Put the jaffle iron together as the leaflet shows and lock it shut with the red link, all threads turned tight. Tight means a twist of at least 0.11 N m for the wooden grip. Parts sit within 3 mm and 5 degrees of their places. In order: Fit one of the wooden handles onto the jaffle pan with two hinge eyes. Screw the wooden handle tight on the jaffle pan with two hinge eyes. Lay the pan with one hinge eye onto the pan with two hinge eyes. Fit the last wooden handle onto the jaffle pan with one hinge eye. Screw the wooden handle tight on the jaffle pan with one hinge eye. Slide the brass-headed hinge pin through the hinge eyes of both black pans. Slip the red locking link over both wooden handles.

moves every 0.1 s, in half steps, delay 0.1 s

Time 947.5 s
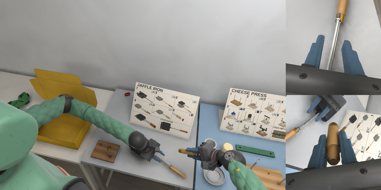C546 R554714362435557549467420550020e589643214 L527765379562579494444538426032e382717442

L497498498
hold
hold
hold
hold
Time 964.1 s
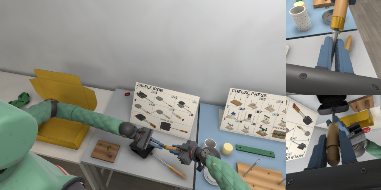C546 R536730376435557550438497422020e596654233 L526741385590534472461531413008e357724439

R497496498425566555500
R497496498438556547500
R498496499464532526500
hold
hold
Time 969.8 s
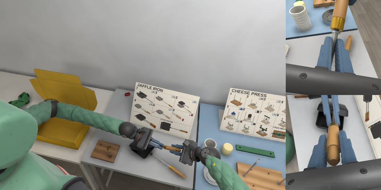C546 R536730376435558549548481586020e596657232 L526742385589535472461531413008e357724439

R496496499427566556500
R496496499427566556500
R497498498428564555500
R497498498427566556500
R497498498425566555500
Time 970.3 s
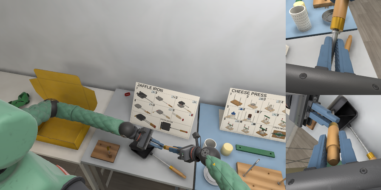C546 R536730376435558549575557533020e596657232 L526742385589535472461531413008e357724440

R496496499425566555500
R496496499428564555500e505496513
R496496499427566556500
R497496500425566555500
R497498498428564555500
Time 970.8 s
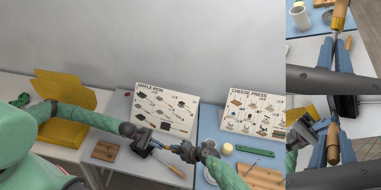C546 R536730376435558549531580448020e596655233 L526741385590534472461531413008e357724440

R497498498428564555500
R497496498428564555500
R496496499425566555500
R496496499425566555500
R496496499428564555500
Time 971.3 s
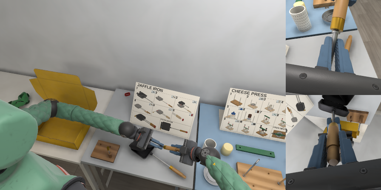C546 R536730376435558550457526413020e596655233 L526741385590534472461531413008e357724440

R498498499427566556500
R498498499427566556500
R497496500427566556500
R496496499430560551500
R496496499455540532500e505494513
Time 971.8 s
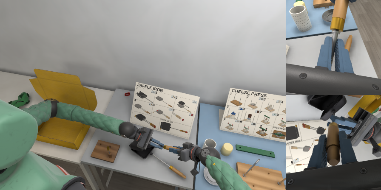C546 R536730376435558549424449460020e596655233 L526741385590535472461531413008e357724439

R497498498484516513500
hold
hold
R497496500500500500510
hold
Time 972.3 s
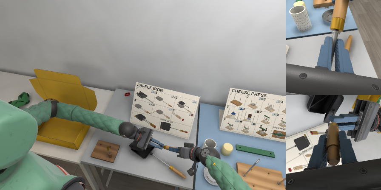C546 R536730376435557550425442469020e596653233 L526741385590535472461531413008e357724439

hold
hold
R497496498506496495500
R497496498529474476500
R497496498557450457500
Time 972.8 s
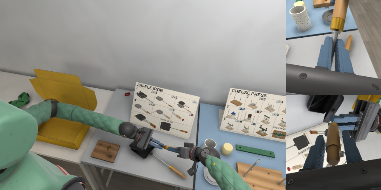C546 R536730376435558550424450459030e596653233 L526741385590535472461531413008e357724439

R496498499571436447500
R496498499573434444500
R497496500572436445500
R498496499572436445500
R497498498573436444500
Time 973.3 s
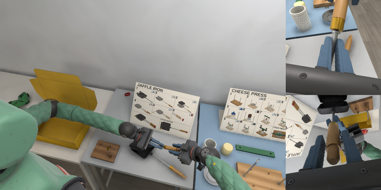C546 R536730376435557549451518414030e596655233 L526741385590535472461531413008e357724439

R497496498575434445500
R497496498575434445500
R497498498573436444500
R496498499573436444500
R497498500573434444500
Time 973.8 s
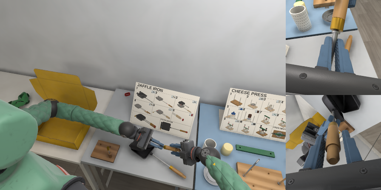C546 R536730376435558549532580448030e596656232 L526741385590535472461531413008e357724439

R497496500575434445500
R498496499575436445500e503502507
R497496498575436445500
R496496499572436445500
R497498498574434442500
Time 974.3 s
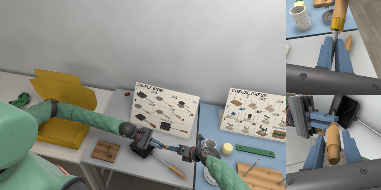C546 R536730376435558549575558532030e596656232 L526741385590535472461531413008e357724439

R498498499574434442500
R498496499573434444500
R496496499572436445500
R496498499574436447500
R496498499572436445500
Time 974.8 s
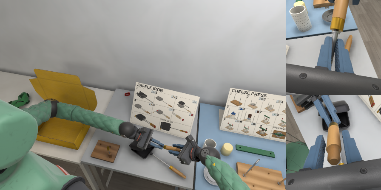C546 R536730376435558549548480586030e596658232 L526741385590535472461531413008e357724439

R498498499573434444500
R498496499573434444500
R498496499572436445500e503504507
R496496499572436445500
R496496499556452458500
